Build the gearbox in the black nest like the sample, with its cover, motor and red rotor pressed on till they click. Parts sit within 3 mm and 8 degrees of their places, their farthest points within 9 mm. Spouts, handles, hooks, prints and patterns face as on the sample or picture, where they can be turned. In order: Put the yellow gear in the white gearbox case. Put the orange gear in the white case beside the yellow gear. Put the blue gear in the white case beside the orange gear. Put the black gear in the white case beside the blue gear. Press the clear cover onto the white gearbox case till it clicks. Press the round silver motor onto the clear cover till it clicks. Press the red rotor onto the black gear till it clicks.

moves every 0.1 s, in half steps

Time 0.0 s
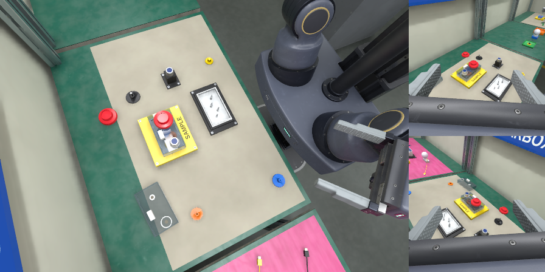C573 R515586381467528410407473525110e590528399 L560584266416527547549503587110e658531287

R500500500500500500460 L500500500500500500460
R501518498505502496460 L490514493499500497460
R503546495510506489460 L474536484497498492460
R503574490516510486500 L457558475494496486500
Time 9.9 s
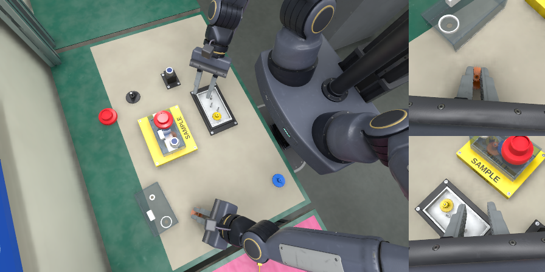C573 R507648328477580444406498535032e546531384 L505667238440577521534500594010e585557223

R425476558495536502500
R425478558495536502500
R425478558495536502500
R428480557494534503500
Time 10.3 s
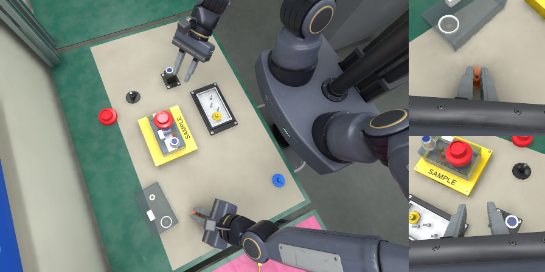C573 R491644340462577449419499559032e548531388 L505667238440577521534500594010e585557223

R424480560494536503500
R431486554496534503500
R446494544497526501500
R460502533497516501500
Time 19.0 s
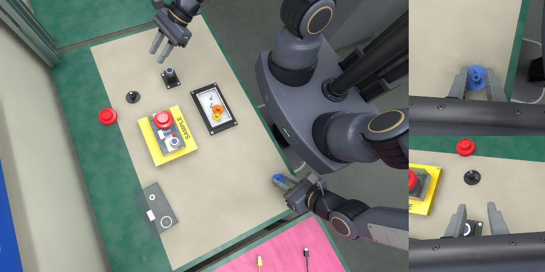C573 R473642354447574459439500579032e545532388 L573667263467582547582500557026e607542227

hold
L502500501
hold
hold
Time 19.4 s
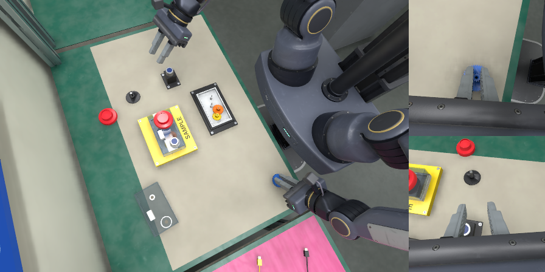C573 R473642354447574459439500579032e545532388 L572667263467582548582500557010e607543227

hold
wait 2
L485480512
L463462524
L436464532
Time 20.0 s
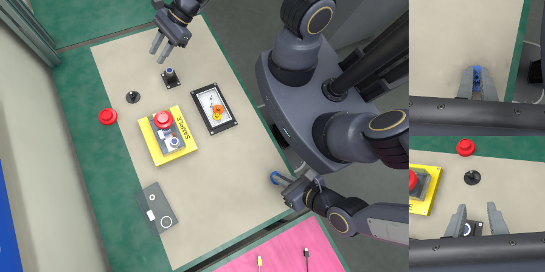C573 R473642354447574459439500579032e545532388 L569663266468582547582500557010e607539232

L414472536
L405480536
L402484533
L400488532
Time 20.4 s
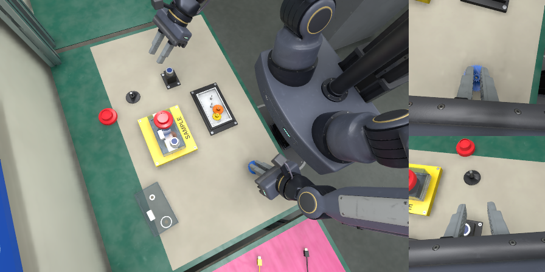C573 R473642354447574459439500579032e545532388 L548659273468582547582499557010e596538238

L400490532
L403492535
L406492539
L411490551
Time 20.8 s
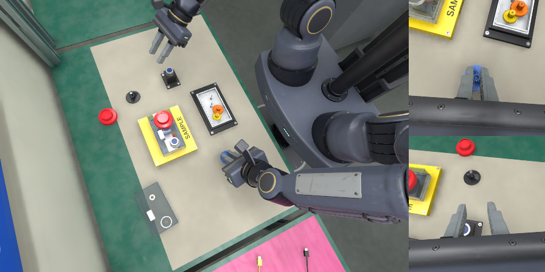C573 R473642354447574459439500579032e545532388 L526657281468582548582499557010e582540247

L423488562
L451488581499502502500
L485488594
L513488597
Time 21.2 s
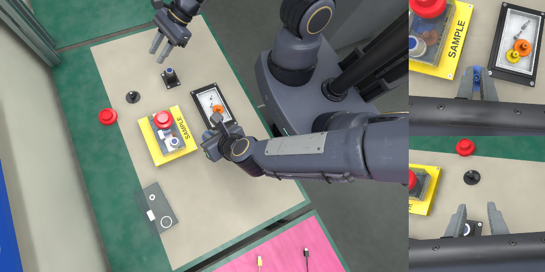C573 R473642354447574459439500579032e545532389 L515655299468582547583500556010e575541258

L531492597
L528494598
L517498594
L502504575
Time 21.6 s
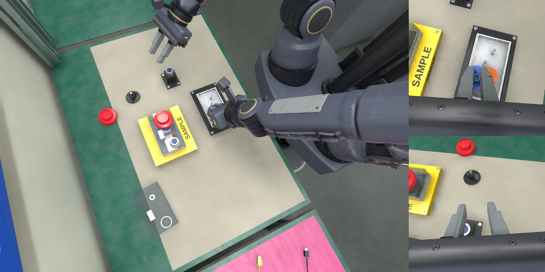C573 R473642354447574459439500579032e545532388 L520654320468582547583500556010e573540266

L490510549
L493508523
hold
hold
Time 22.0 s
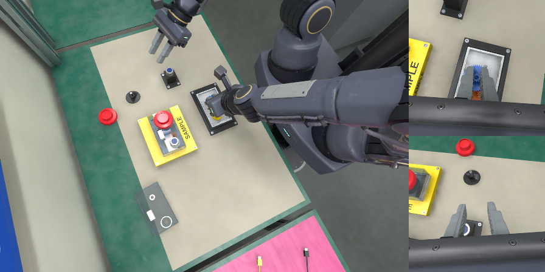C573 R473642354447574459439501579032e545532388 L518656327468582547583500556010e569542270

hold
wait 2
L502500496
L502504496502500501500
L504508497
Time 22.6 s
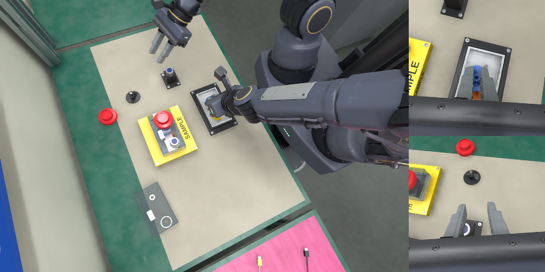C573 R473642354447574459439501579032e545532388 L518656327468582548583500556010e568543268

L504510497
L503508499
L503508499
L501510498
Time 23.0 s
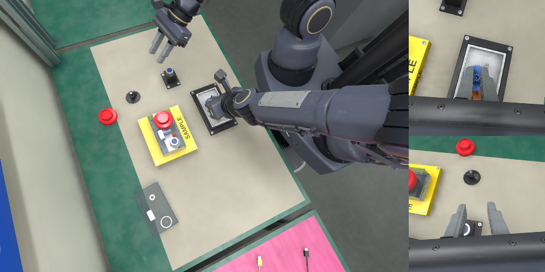C573 R473642354447574459439501579032e545532389 L518658327468582548583500556010e566546265

L503510499
L501508498
L503508499
L503508499
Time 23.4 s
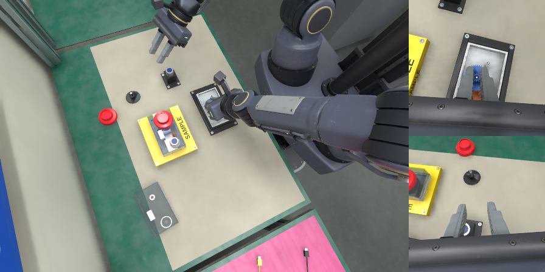C573 R473642354447574459439501579032e545532389 L518661327468582548583500556010e564548262

hold
L501500498500500500510
L503498499500500500507
hold
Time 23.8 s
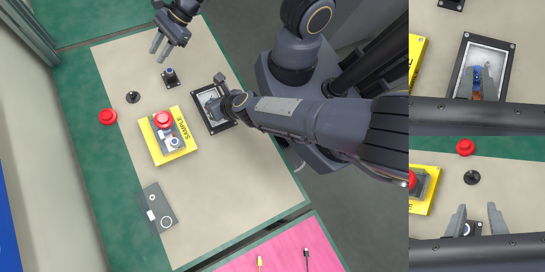C573 R473642354447574459439501579032e545532389 L518661327468582548583500556010e563549262

hold
hold
hold
hold
hold
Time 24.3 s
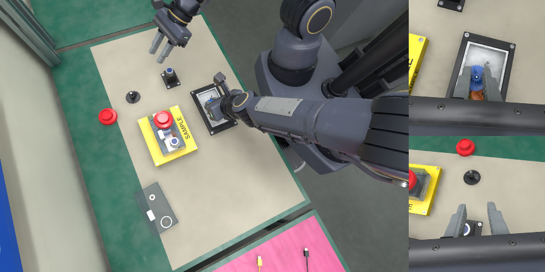C573 R473642354447574459439501579032e545532388 L518661327468582548583500556017e563549262

R484506483501492498500 L503480499
R465514464504484497500 L500462496500500500529
R452522450504478497500 L489456474
R444526444504472497500 L478458446502502501500
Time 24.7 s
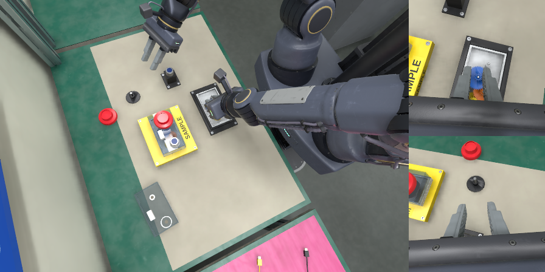C573 R466645348453576455431500572032e537536383 L517655324468582548583500556017e570541269

R440530442506470497500 L467470424
R445532445506474497500 L462482413503502504500
R460530459504480497500 L459490409
R477522475502488501500 L461494410502502501500
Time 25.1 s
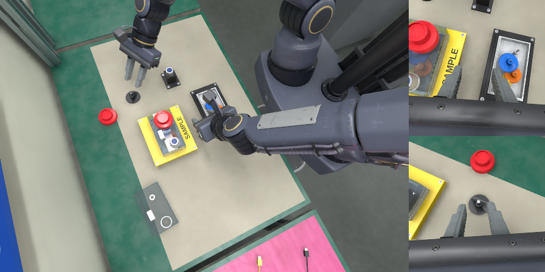C573 R454652336465579449418500557032e523545372 L508650306467580550584500555046e573540264

R489510490 L461494410502502501500
R497502496 L460496407504502502500
R501498498500500500500 L459496409
L459496409503502504500
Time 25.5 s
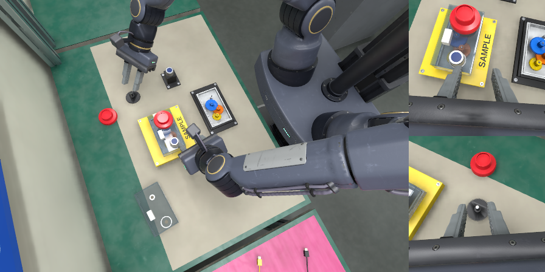C573 R452654335466579449417500555032e521547371 L499649286468579552585499553046e571544257

L459496409
L459496409
L459496409504500502500
L460496407504502502500
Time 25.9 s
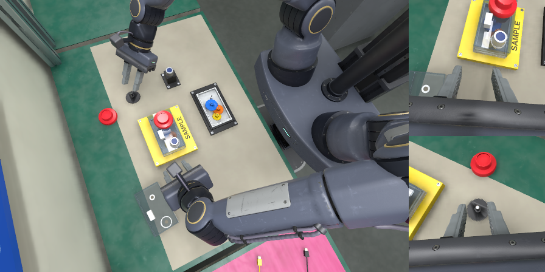C573 R452654335466579449417500555032e521547371 L490649265467577554585500552046e566551250

L460496412503502504500
L458498411
L458500411501502503500
R502498501 L462504417504502502500
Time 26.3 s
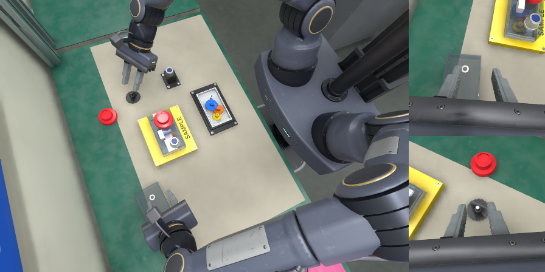C573 R452654335466579449417500555032e521547371 L480649246467576556586500551046e561563242

L471508431
L481512454
L490506479499500502500
hold
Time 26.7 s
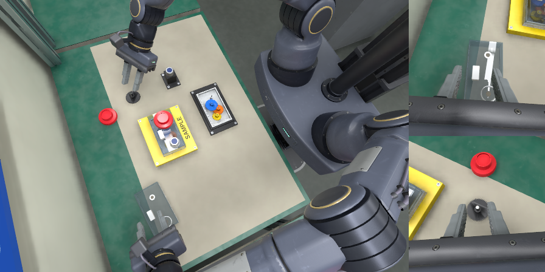C573 R452654335466579449417500555032e521547371 L475651235467575557587500550046e557574237

hold
L502498501
R501502498500500500491
R495522488
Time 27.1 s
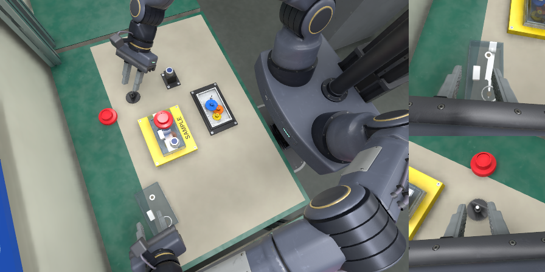C573 R452654335466579449417500555032e521547371 L475651235467575557586500550046e557574237

R490540481
R491544486e469534486
R497536494
R501520498
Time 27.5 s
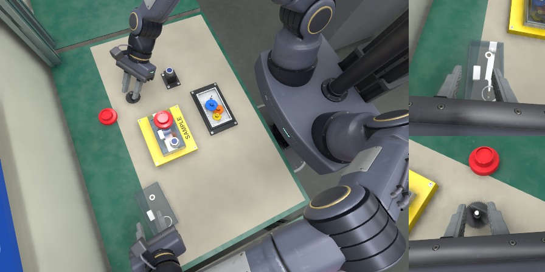C573 R450663332466579449417500555032e515553369 L475651235467575557586500550046e557574237

hold
hold
R503498499500500500477
hold
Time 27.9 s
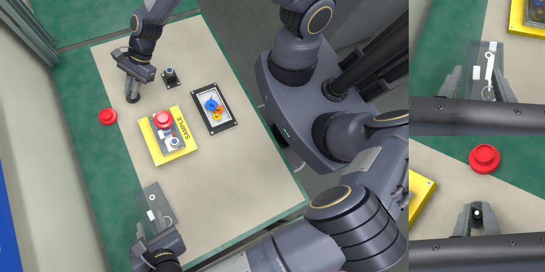C573 R450664331466579449417500555009e515554369 L475651235467575557586500550046e557574237

hold
hold
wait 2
R517472502500496500500
R536448501500492500500
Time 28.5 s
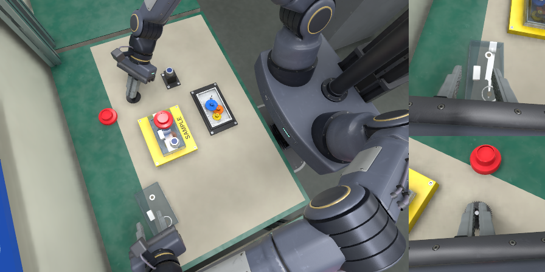C573 R451662332467579449416500554006e517552369 L475651235467575557586500550046e557574237

R566446498500486500500
R593458499500482500500
R605472498498482499500
R612482497498480499500
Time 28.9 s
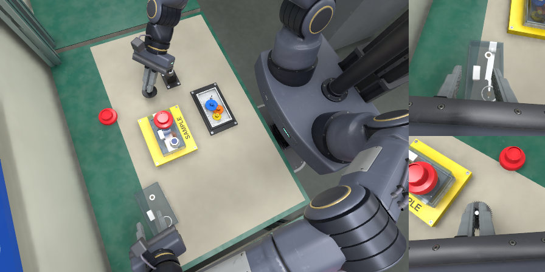C573 R469653331473579445410500544006e528541375 L475651235467575557586500550046e557574237

R611488499500480500500
R611492499500482500500
R612494497500482500500
R614496498501480498500
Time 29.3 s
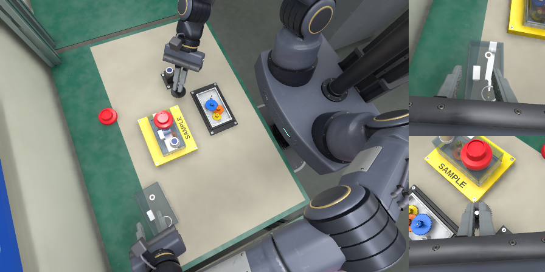C573 R493651331480579441405499531006e538535383 L475651235467575557586500550046e557574237

R611498499501480498500
R605502498500482500500
R585510501500486500500
R559514499498490499500
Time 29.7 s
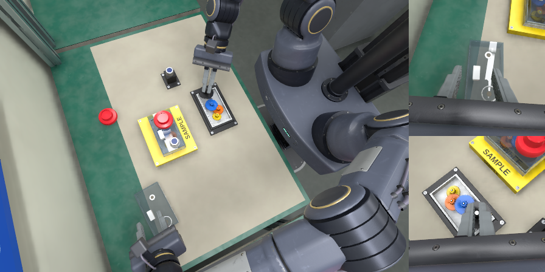C573 R515651331488579440402499519006e544533387 L475651235467575557586500550046e557574237

R530510500
hold
hold
hold
R502502501
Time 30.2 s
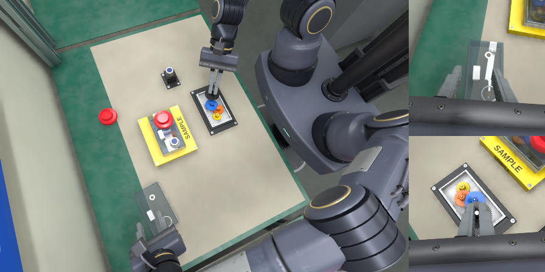C573 R519653331490579439401500517006e543533387 L475651235467575557586500550046e557574237

R501506498503500499500
R501508498
R502508501
R502508501
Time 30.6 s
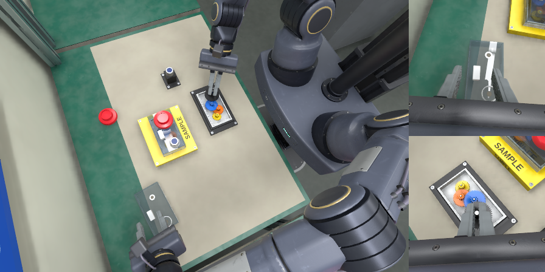C573 R519654330490579440401500517006e541534387 L475651235467575557586500550046e557574237

R502508501
R502508501
R502508501
R503506499
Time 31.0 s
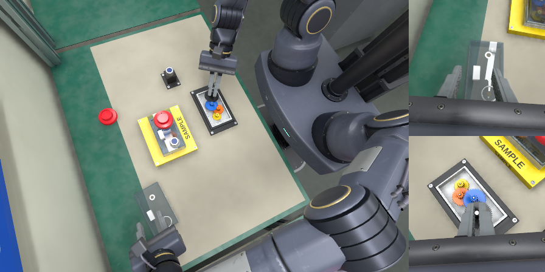C573 R519656331490579440401500517006e538535386 L475651235467575557586500550046e557574237

R503504499
R502502501499500502510
R502500501499500502507
R502498501500500500500
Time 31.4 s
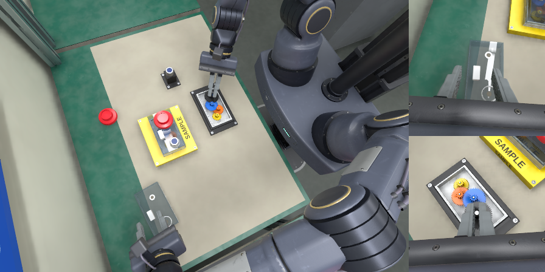C573 R519657330490579440401500517006e537536386 L475651235467575557586500550046e557574237

hold
hold
hold
hold
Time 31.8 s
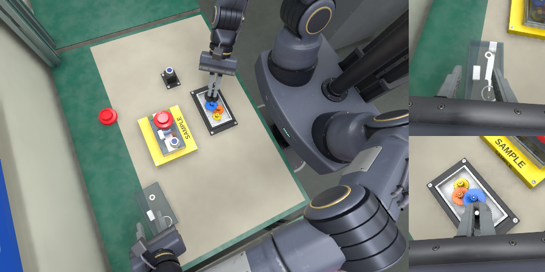C573 R519657330490579440401500517013e537536386 L475651235467575557586500550046e557574237

hold
hold
hold
R502480501 L496522512500500500483
R499460502500502500531 L491544522
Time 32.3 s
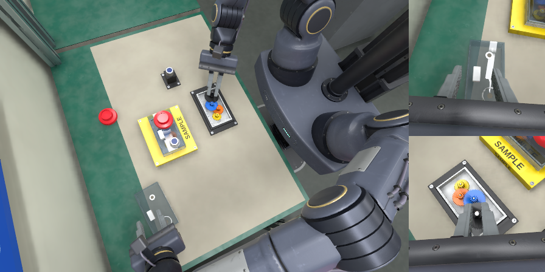C573 R519654331490579440401500517013e539535387 L474655237467575557586500550046e557575237

R487440507499510502500 L492546520
R470432514497520501500 L495534509499500502460
R449442525497530501500 L501520503500498500470
R427458537497536501500
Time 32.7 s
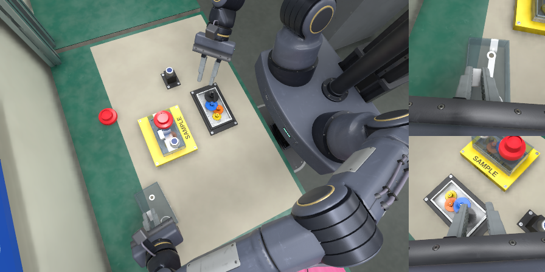C573 R510641335478578441406499534033e556529392 L473660238466575557586500551013e554579237

R418476541497538501500 L502504501500500500500
R414486543496538503500
R414494543496538503500
R413498545496540503500
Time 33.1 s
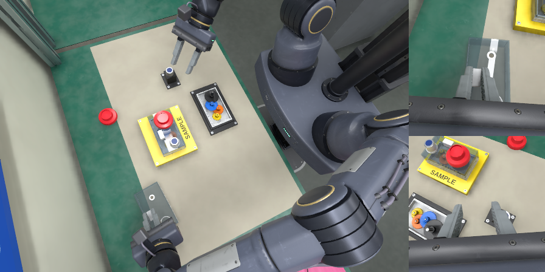C573 R490639344461576448420500560044e555529392 L473660238466575557586500551013e554579237

R413502545496538503500
R419504544496536503500
R437510535498528504500
R456512524499520502500
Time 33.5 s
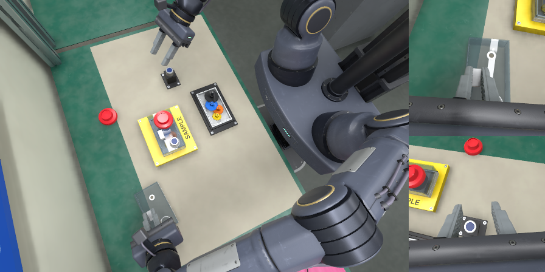C573 R474641353449575457436500577044e547532390 L473660238466575557586500551013e554579237

R478508511
hold
R502498501
hold
hold
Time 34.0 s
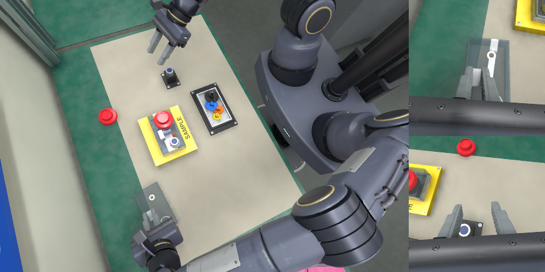C573 R472642354448574458438500579044e545533390 L473660238466575557586500551013e554579237

L504476505
L507444508
L512414520500502500500
L521406533
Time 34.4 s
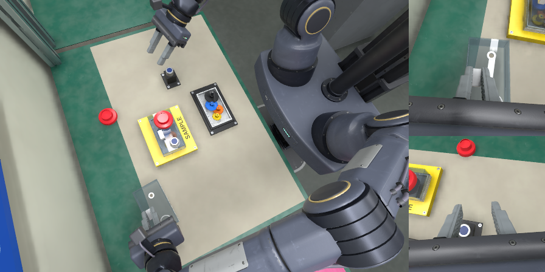C573 R472642354448575458438500579044e545533390 L474650240467575557586500550013e557571239

L527410548500504500500
L534422560
L540434570e538428540
L544444577500502500500e540434541
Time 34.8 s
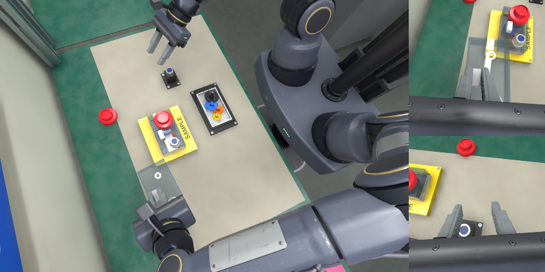C573 R472642354448575458438500578044e545533390 L481633253467575557587500549013e566553247

L545454582500504500500e542440535
L546460585e543446534
L548462586
L550462587503504499500
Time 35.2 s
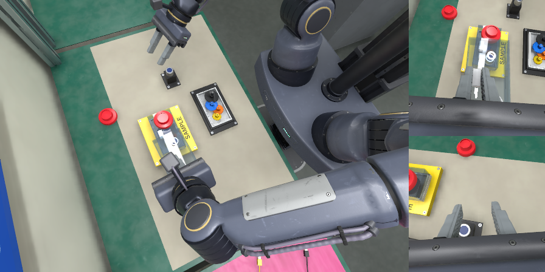C573 R472642354448575458438500578044e545533390 L491624272468575558588501548013e576541255

L548462586
L546462585500502500500
L546462585500502500500
L548462586500504500500
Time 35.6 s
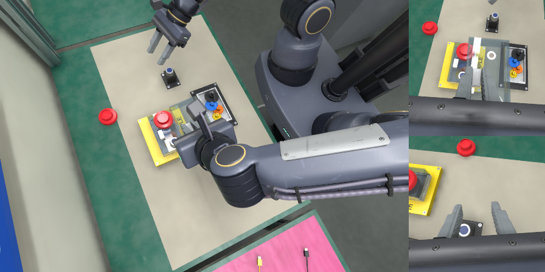C573 R472642354448575458438500578044e545533390 L501616291469575559589500546013e587532261

L548468586
L550476587500502500500
L547502583500504500500
L544532579
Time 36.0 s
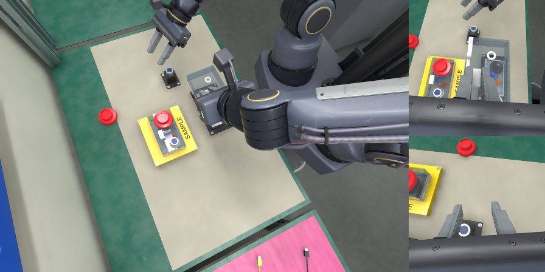C573 R472642354448574458438500578044e545533390 L511612310471575559590501544013e596528265

L534562560
L524582544501502498500
L518594527
L511596514502502501500
